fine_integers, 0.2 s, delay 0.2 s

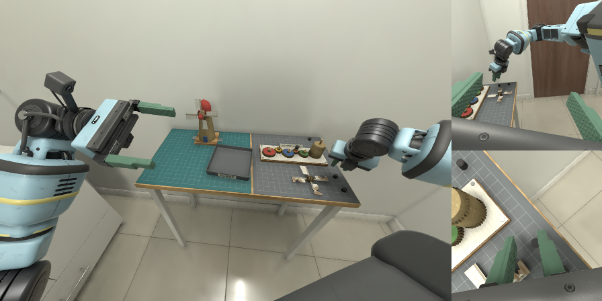R 449 -534 61, 29 -37 -88, -79 -61 0, 28. L 472 27 297, -40 -91 -7, -86 40 -31, 110. Head -17 41. Camera 212 -25 463, 72 -22 -66, -29 -96 0
44901,-53401,6098,25649,-12609,6432,2790,47234,2743,29687,7174,-16132,11099,11000,-2991,7210

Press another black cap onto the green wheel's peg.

44186,-53745,4985,25495,-12775,6404,3090,47269,2731,29668,7179,-16134,11094,11000,-3011,7209
